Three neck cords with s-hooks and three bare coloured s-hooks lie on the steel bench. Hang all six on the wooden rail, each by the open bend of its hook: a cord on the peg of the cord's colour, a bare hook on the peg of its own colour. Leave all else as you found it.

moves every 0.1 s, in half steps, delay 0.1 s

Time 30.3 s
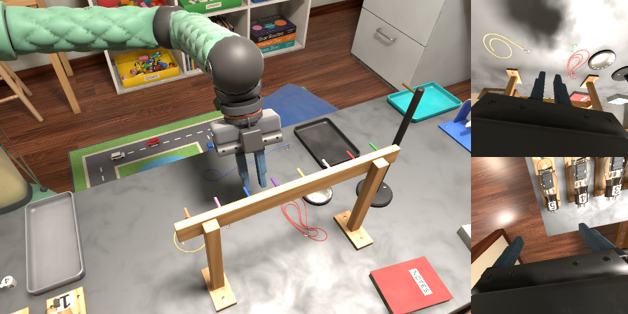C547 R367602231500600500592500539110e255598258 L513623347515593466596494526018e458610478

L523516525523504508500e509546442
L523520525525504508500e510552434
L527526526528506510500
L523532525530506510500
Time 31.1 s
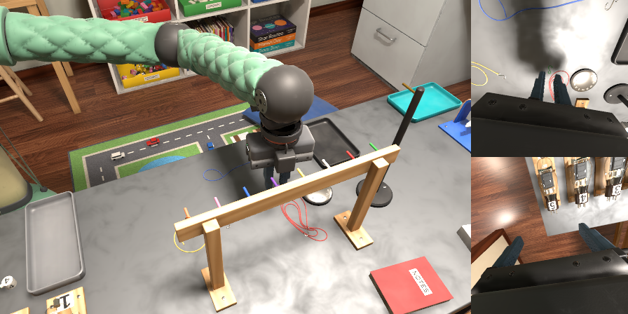C547 R367603231500600500592500539110e254598258 L523635356501600499598500519018e462615463

L499506502
L497502501
hold
hold
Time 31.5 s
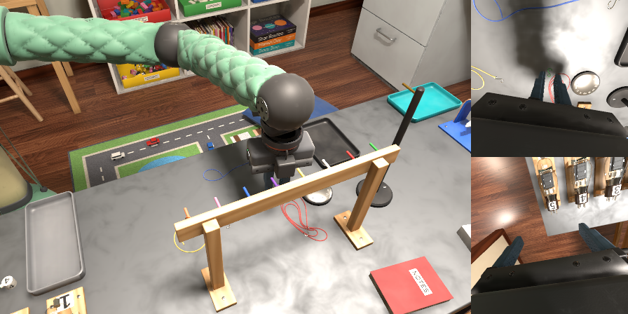C547 R367603231500600500592500539110e254598258 L523638356500600500598500518018e462615463

L494510513
L492524523
L494526519
L496516507
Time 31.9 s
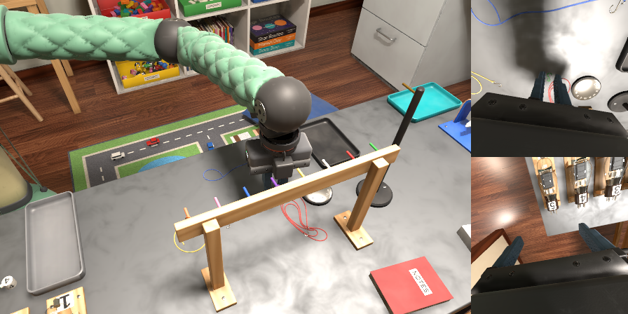C547 R368603231500600500592500539110e255598258 L522641359500600500598500519018e461613467

L497508501
hold
L498498499
L499496496
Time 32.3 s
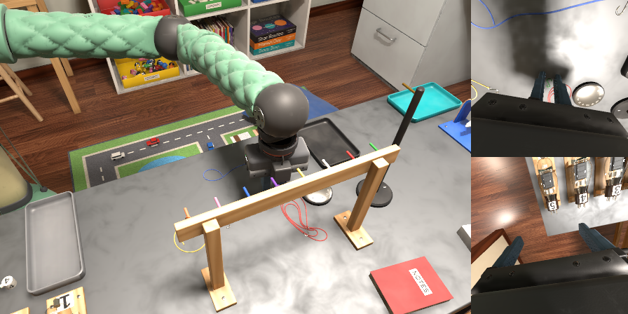C547 R367603231500600500592500539110e255598258 L522644359500600500598500518018e461613468

L501496492
L501496490
L499498491
L498498495
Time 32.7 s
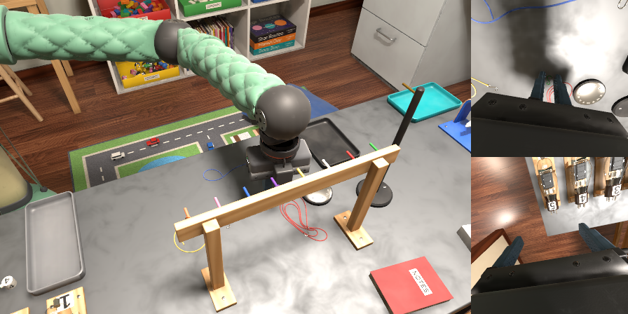C547 R367603231500600500592500539110e255598258 L523644357500600500598500518018e461615465

L499498497
hold
L499498502
L499498502500500500497
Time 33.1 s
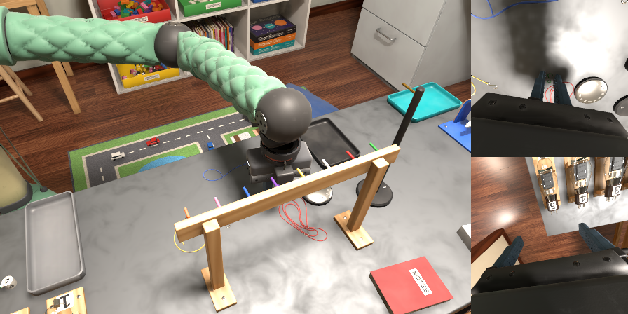C547 R367602231500600500592500539110e255598258 L523644356500600500598500518018e461616464

hold
hold
L497498501500500500497
hold
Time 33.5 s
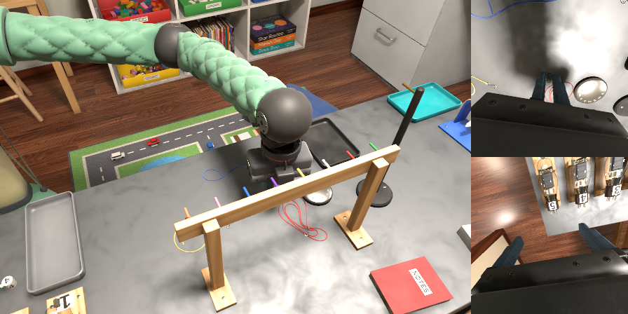C547 R367603231500600500592500539110e255598258 L523644356500600500598500518012e461616464

L497498501500500500497
hold
L495500502500502500497
hold
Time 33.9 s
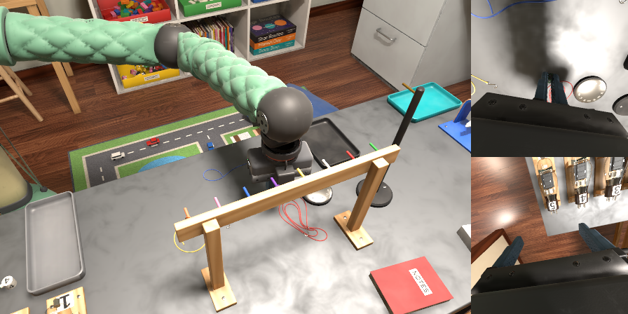C547 R367602231500600500592500539110e255598258 L523643356500600500598500518003e461616463

L497502501500500500497
hold
hold
L499494502
L499486502500500500517
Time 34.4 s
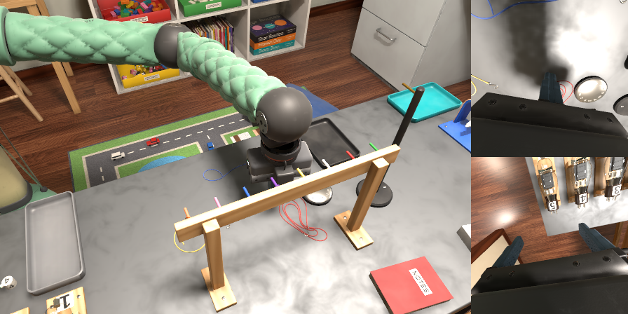C547 R367603231500600500592500539110e255598258 L523644356500600500598500518000e461616463

L497482503
L495480502
L497484503
hold
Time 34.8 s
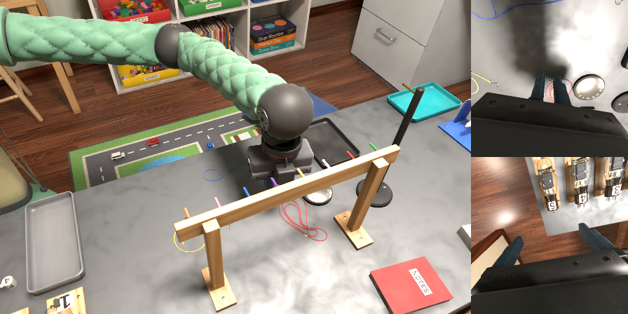C547 R367603231500600500592500539110e255598258 L523641356500600500598500518017e461616463

hold
L497496501
hold
hold
L499502510498496499500
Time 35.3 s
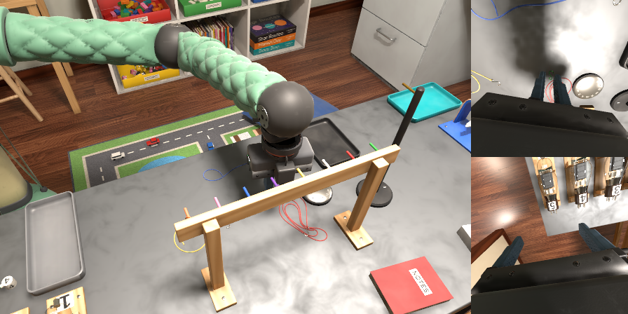C547 R367603231500600500592500539110e255598258 L523641356500600500598500518017e461616463

L499506516498494499500
L499508515501496498500
L497510508500498500500
L497508503
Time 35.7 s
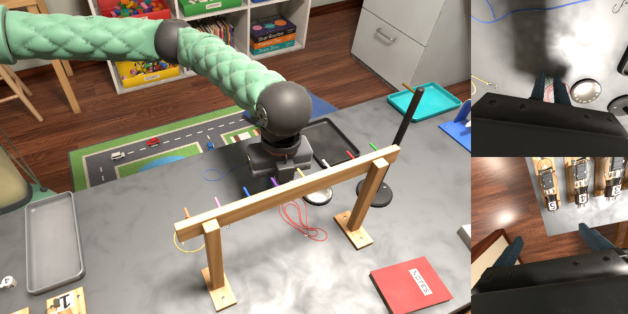C547 R367602231500600500592500539110e254598258 L523643358501600500598499521017e461614466

L497504501
L499500497
L499498496
L500498494
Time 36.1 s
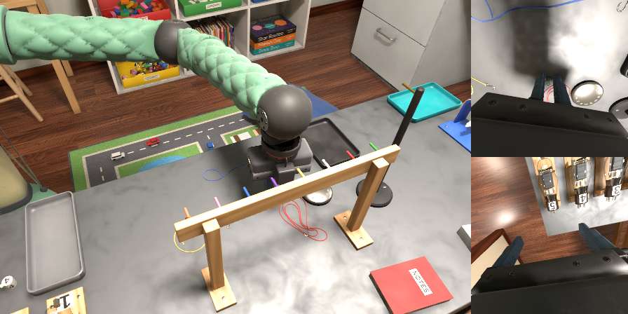C547 R367602231500600500592500539110e255598258 L523644358500600500598500521017e461615466

L500498494
L499498496
L499498497
hold
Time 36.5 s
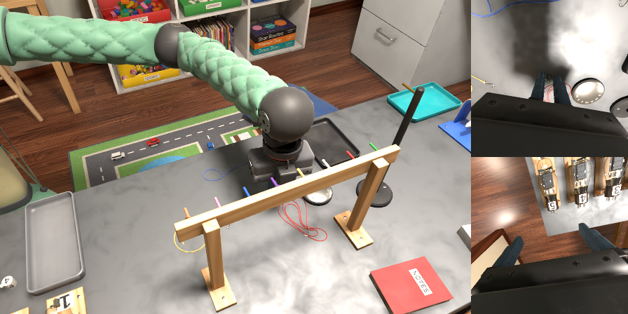C547 R367603231500600500592500539110e255598258 L524644357500600500598500521017e461616464

hold
L498498499
L499498497500498500497
hold
hold
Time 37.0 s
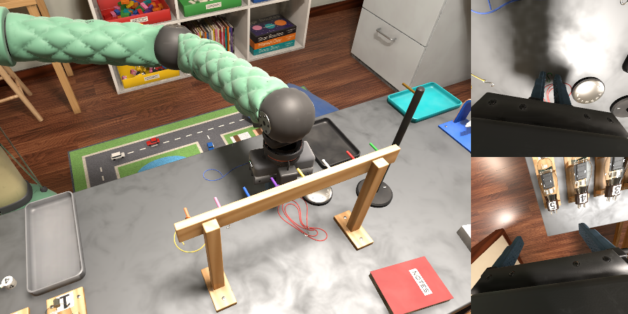C547 R367603231500600500592500539110e255598258 L524644356500600500598500522017e461617463

L496498501498500499497
hold
L497498503500500500497
hold
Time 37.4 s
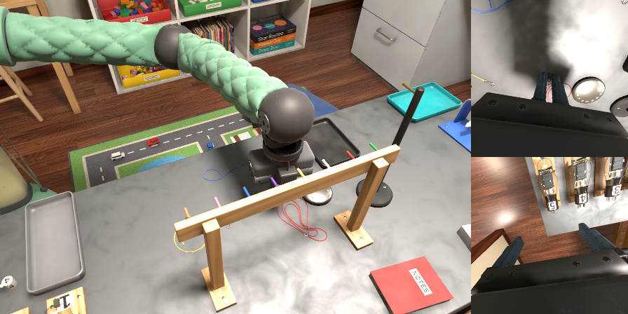C547 R367603231500600500592500539110e255598258 L524644356500600500598500522010e461617463

L497498501
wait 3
L497482501498496499500
L497468501496492499500
L497464501492480497500
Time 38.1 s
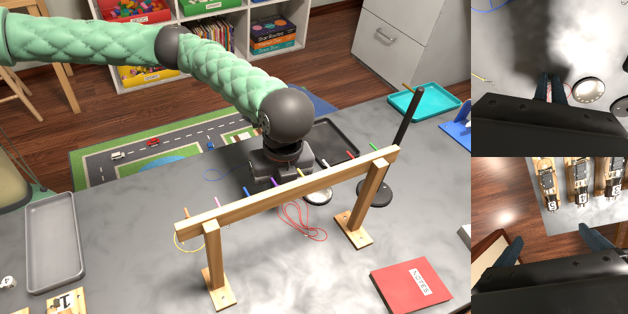C547 R367603231500600500592500539110e255598258 L524643356500600500597500523009e461617463

L499472502489470496500
L502476501487466495500
L504478501486464497500
L504478501484464499500
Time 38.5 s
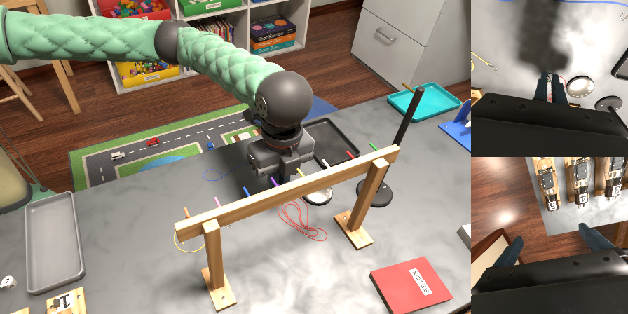C547 R367602231500600500592500539110e254598258 L524637356503600493591500542009e461614466

L504478501484466499500
L506476502485464499500
L506478502485464501500
L507480504483466501500
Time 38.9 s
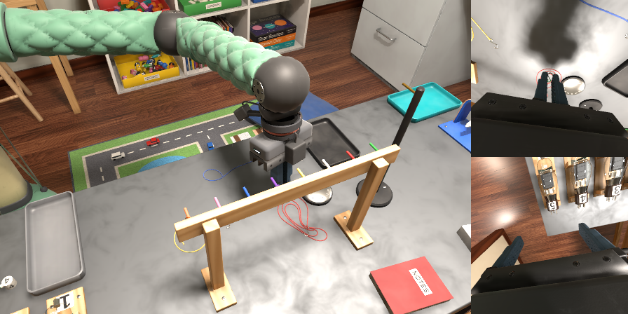C547 R367602231500600500592500539110e255598258 L526633355508598483576505564009e460611471

L508478507482466502500e496486518
L508480509484466503500e496482518
L507480511484466505500e496480518
L508466507482468504500e498436525
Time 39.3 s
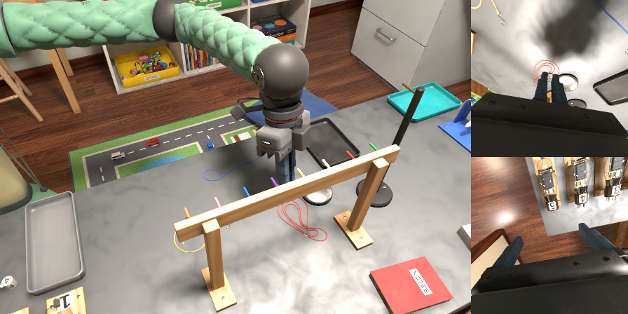C547 R367602231500600500592500539110e254598258 L528630355511596474557515581009e459603478

L506482508484470505500e492410525
L507484511482468504500e492416518
L508488509481470506500e492452510
L511478506478470507500
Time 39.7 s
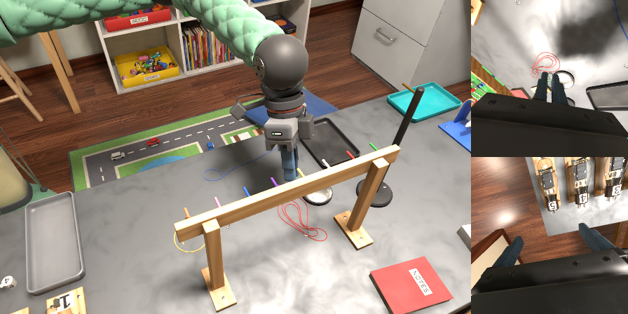C547 R367602231500600500592500539110e254598258 L530627356515593465536528589009e457580484

L511482506480468508500
L511480504480468508500
L509480503480468510500
L509480505480470510500
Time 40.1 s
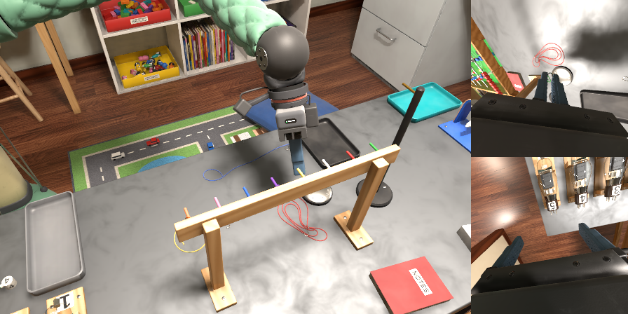C547 R368603231500600500592500539110e255598258 L534623356519588456512543590009e454570488

L509482505479472512500
L511480504479472512500
L511480504479470512500
L509480503478472514500
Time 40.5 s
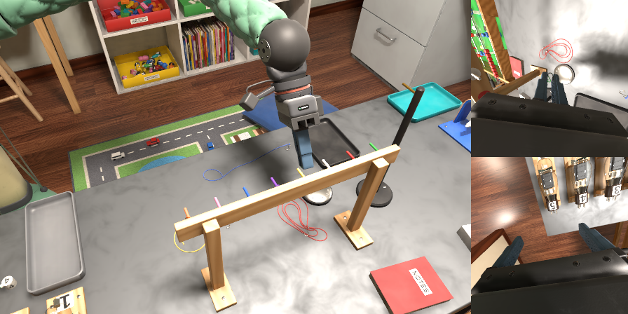C547 R367602231500600500592500539110e255598258 L537620357523582447488556582009e452566491

L509480505478472514500
L511480506478474514500
L511480506478474516500
L511480504477474518500
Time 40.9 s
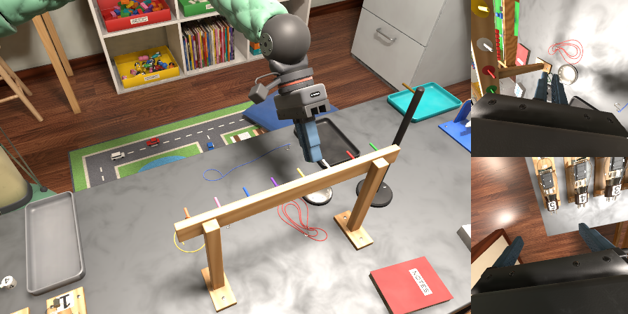C547 R367603231500600500592500539110e255598258 L540617357526575440466566567009e450563493

L509478503477474518500
L509482505477476518500
L511480506478476516500
L511478504477476518500
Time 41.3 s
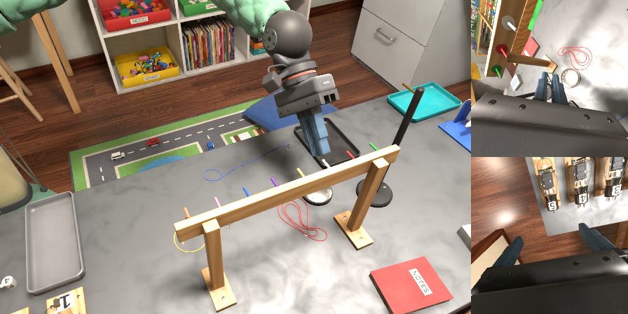C547 R367603231500600500592500539110e255598258 L543613358529568433445569547009e449562495

L511478504476478519500
L511482504476480519500
L511480504474478521500
L511480506474478521500
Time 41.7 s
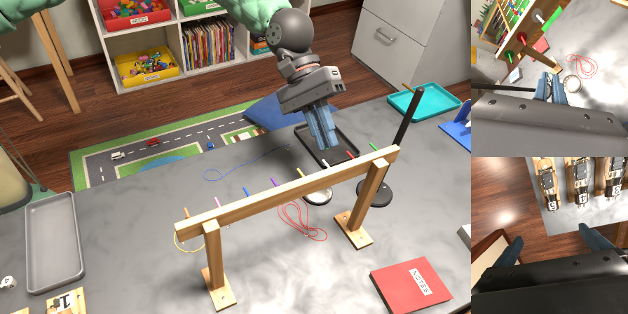C547 R367603231500600500592500539110e255598258 L546610359531560427429566524009e448561497

L511476506476480521500
L509480503476482521500
L510480501476482521500
L512480502476482521500
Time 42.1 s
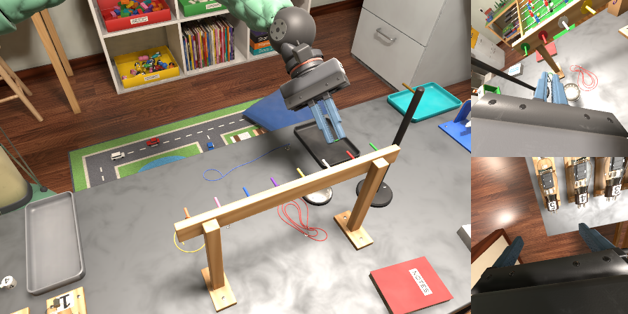C547 R367602231500600500592500539110e255598258 L548606359534551421417556501009e447562499

L512478502473484523500
L511480499473486523500
L511480499475486523500
L512482496475486525500
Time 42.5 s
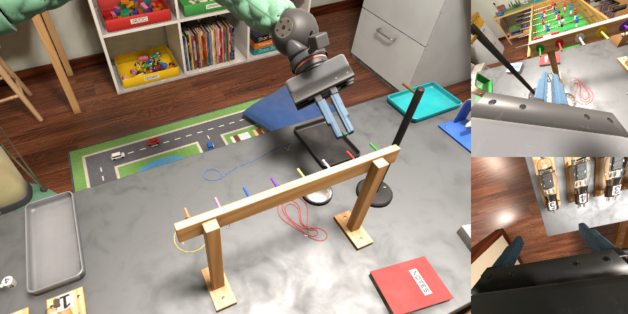C547 R367603231500600500592500539110e255598258 L552603359536542416410539481009e447566500

L511482491473486524500
L510486489473488524500e518550483
L508490488475488523500e518554483
L505492487478490520500e517548482
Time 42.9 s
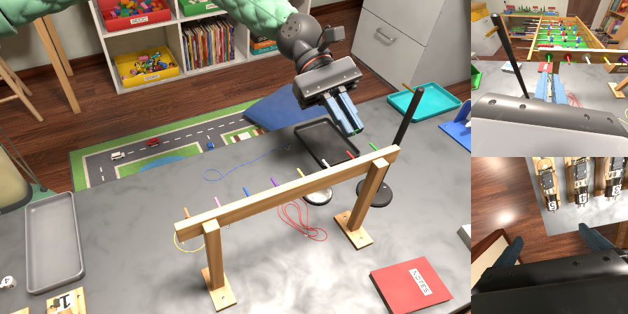C547 R367603231500600500592500539110e255598258 L555600358537532413407516466009e449571500

L500492487484494516500e515540482
L501492490491496508500e513528481
L502494488e515520475
L502496488498500499500
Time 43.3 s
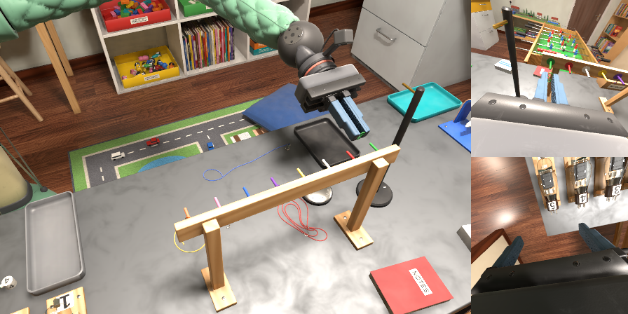C547 R367603231500600500592500539110e255598258 L556600355539526411408501460009e450577498

L503496492
L501496496500500500500
hold
hold
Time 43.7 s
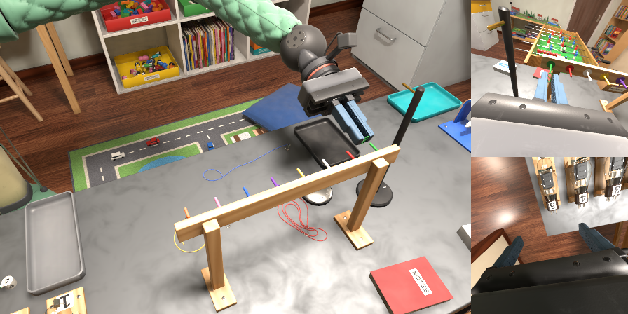C547 R367603231500600500592500539110e255598258 L557600353538526411408500460009e451578497

L497494501
hold
L498496499
L499498497
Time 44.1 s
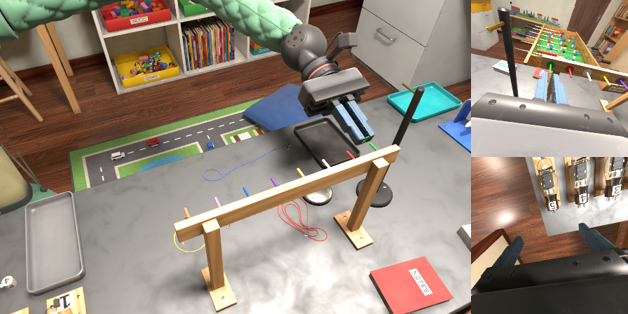C547 R367603231500600500592500539110e255598258 L557600352538526411408500460009e451578496

L499498496
L500498494
L500496494
L499494496
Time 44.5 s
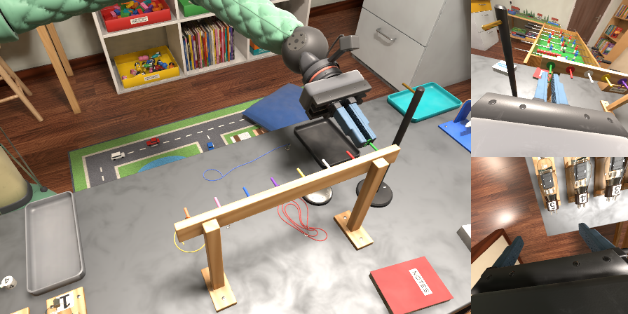C547 R367603231500600500592500539110e255598258 L558600351538526411408500460009e452579495

L499494496
L500494494
L503496492
L503496491
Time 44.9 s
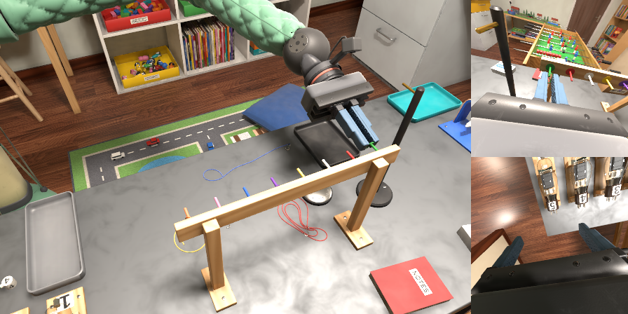C547 R367603231500600500592500539110e255598258 L558600349538526411408500460009e453580494

L502496488
L502496488
L501496490
hold
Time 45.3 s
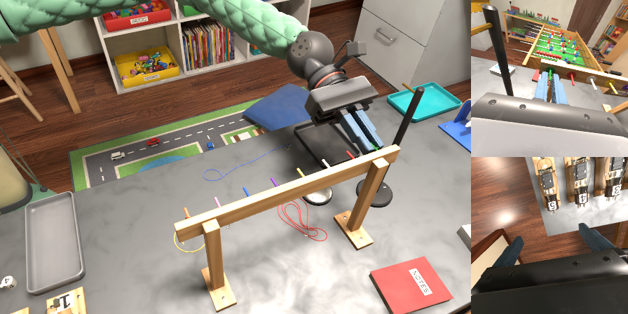C547 R367603231500600500592500539110e255598258 L560600347538526411408500460009e454582491

hold
L497494503
hold
L497496501500500500508
hold
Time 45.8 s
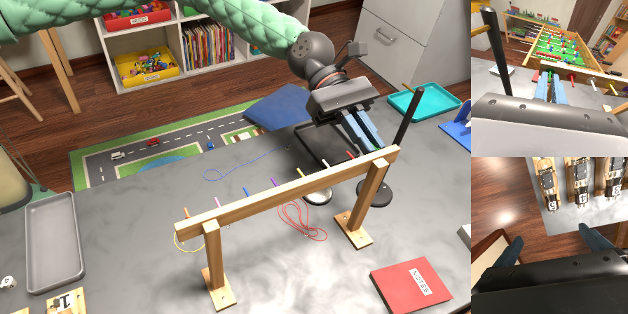C547 R367602231500600500592500539110e255598258 L560600346538526411408500460009e454582491

hold
hold
hold
hold
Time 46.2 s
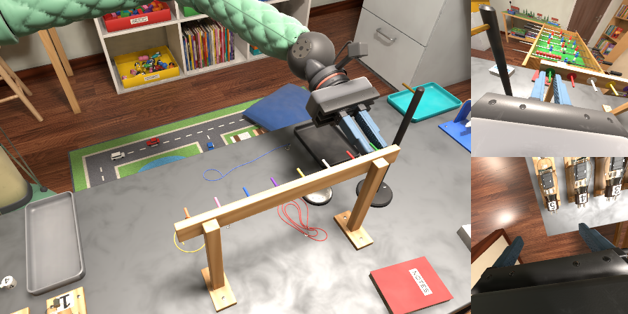C547 R367603231500600500592500539110e255598258 L560600346538526411408500460017e454583491

hold
hold
hold
hold
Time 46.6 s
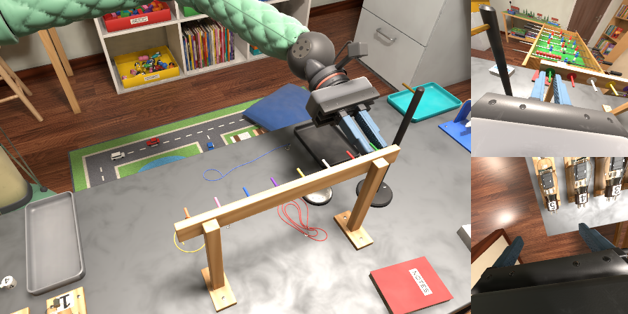C547 R367603231500600500592500539110e255598258 L560600346538526411408500460017e454583491

hold
hold
hold
hold
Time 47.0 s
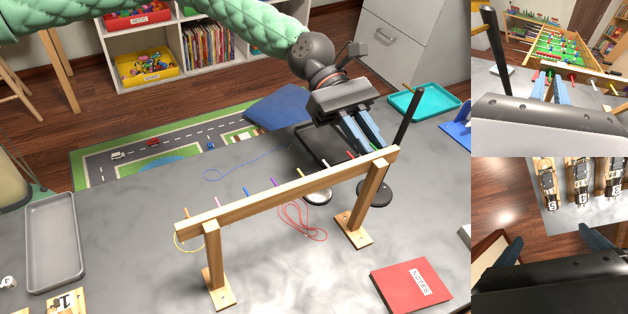C547 R367603231500600500592500539110e255598258 L560600346538526411408500460017e454583491

hold
hold
hold
hold
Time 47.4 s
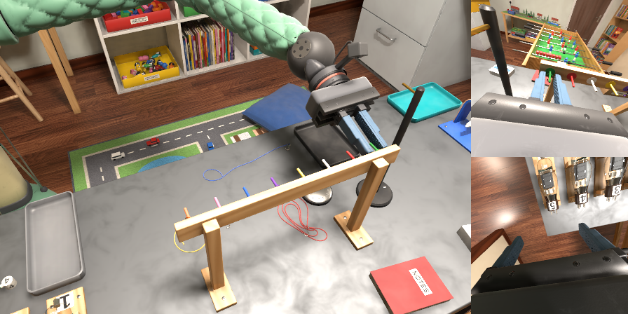C547 R367603231500600500592500539110e255598258 L560600346538526411408500460017e454583491

hold
L485498525
L476500545501500498500
L475498542508504488500
L478504522517508481493
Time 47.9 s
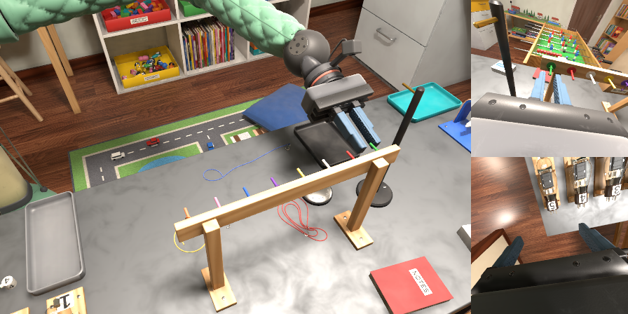C547 R368603231500600500592500539110e255598258 L558601351539526412408501460017e452579495

L484510509521510475500
L488510504522512472500
R499498502 L489510502522514472500
L487508502522514474500
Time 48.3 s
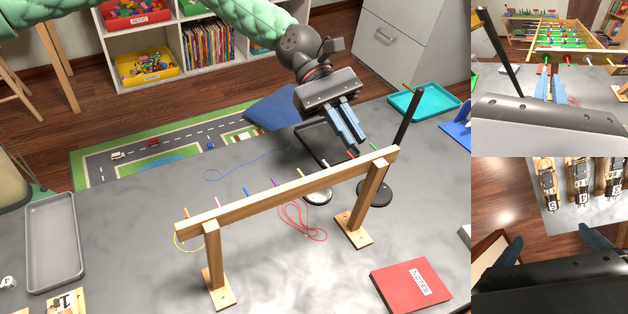C547 R367603231500600500592500539110e255598258 L554603354538532413408523468010e450576498

L487508502524514472500
L487508500522512474500
L490508499522514474500
L490510499522516474500
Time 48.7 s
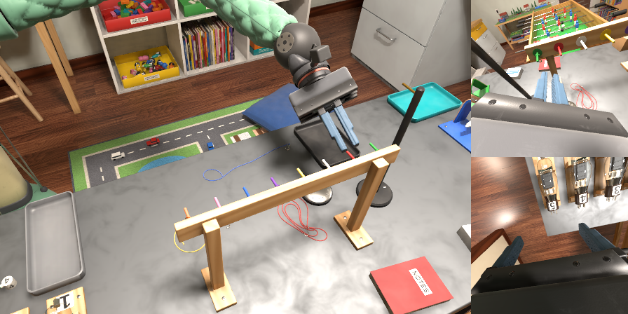C547 R367603231500600500592500539110e255599258 L552606354536539415412545483010e450575497

L490508499522516474500
L489506496522516474500
L489508496521516475500
L491510497521518475500
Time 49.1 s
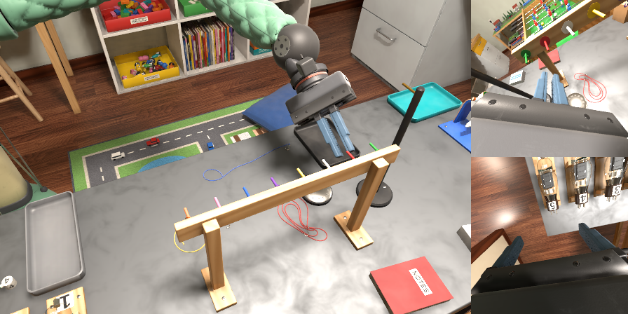C547 R367603231500600500592500539110e255599258 L551609353535546418422563502010e451575496

L491508497521518475500
L491508497521518475500
L491508497521520475500
L489508496521520475500
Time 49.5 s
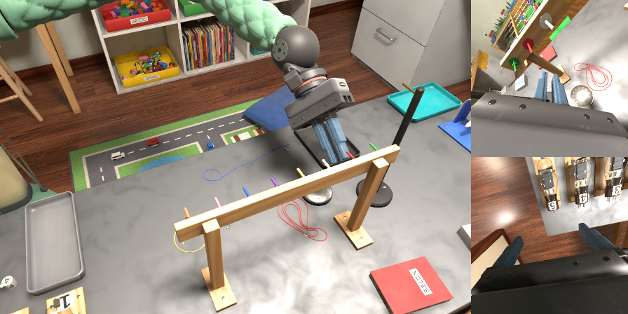C547 R367603231500600500592500539110e255599258 L549612352533552421436574523010e452576495

L489508496520520477500
L491508497520522477500
L491508497520522477500
L491508497520522477500
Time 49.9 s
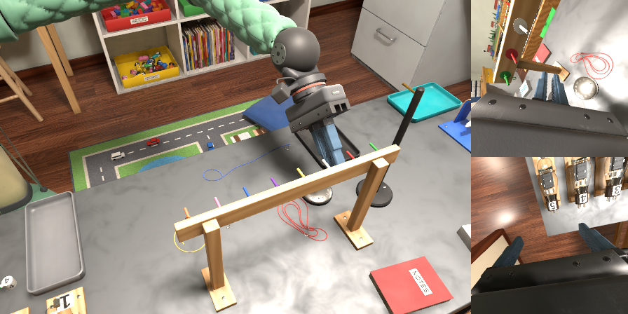C547 R367603231500600500592500539110e255599258 L547615351530559425455578543010e453579493

L489508496520522477500
L489506496518522479500
L491508497518524479500
L490508499520524479500
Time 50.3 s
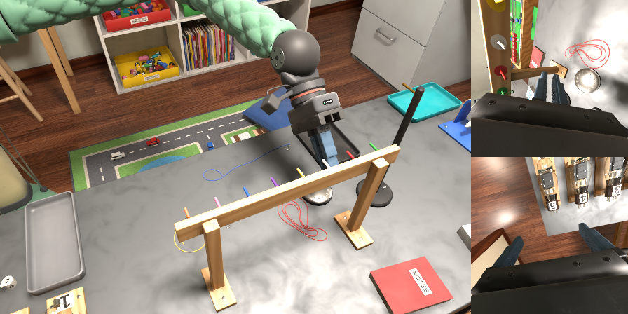C547 R367603231500600500592500539110e255599258 L546617349529565429477576561010e454581491

L490508499520524479500
L489506496520526479500
L489508494519526481500
L491508497517526481500
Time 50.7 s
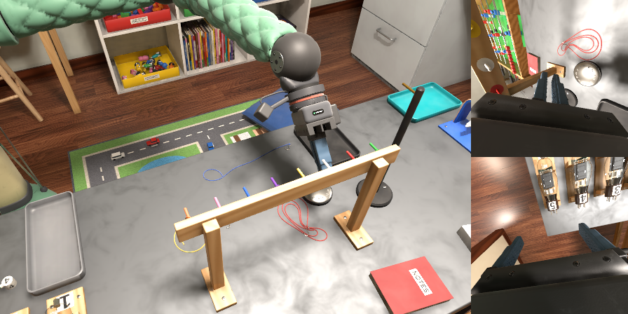C547 R367603231500600500592500539110e255599258 L544620349526571434501568573010e455584488

L491508497517526481500
L488508498519528481500
L489508496518528483500
L492508499517528482500
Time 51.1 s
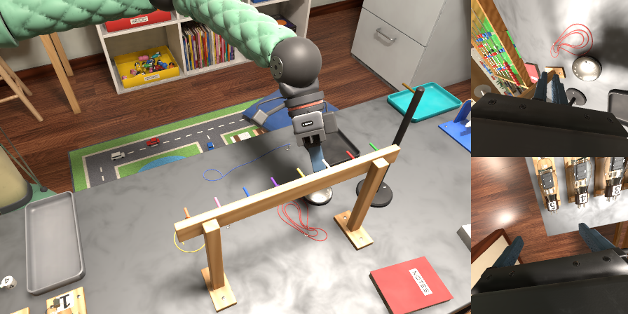C547 R367603231500600500592500539110e255598258 L543623347524576439526555579010e457587485

L490510499517528482500
L491508497517530482500
L491508497518530485500
L492508499518530485500
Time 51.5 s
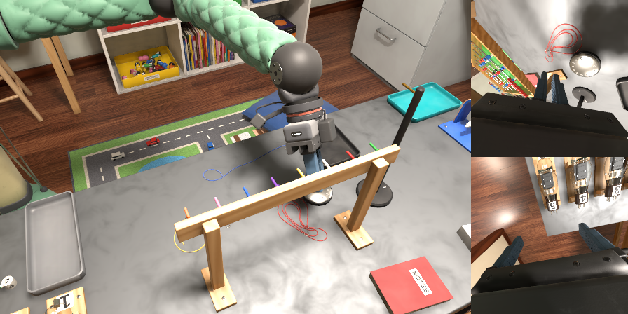C547 R367603231500600500592500539110e255599258 L541626347521580444549540577010e458591482

L492510499516530484500
L492510499516530484500
L492508499515530486500
L492510499515532486500
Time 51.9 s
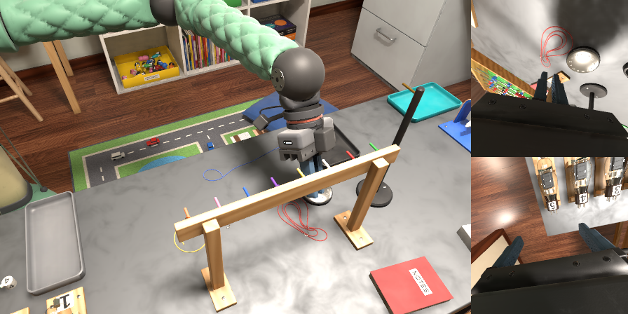C547 R367603231500600500592500539110e255599258 L540628346519585450569525568010e459594479

L492510499515532488500
L494510500517532489500
L494510500515532488500
L493510502515530488500
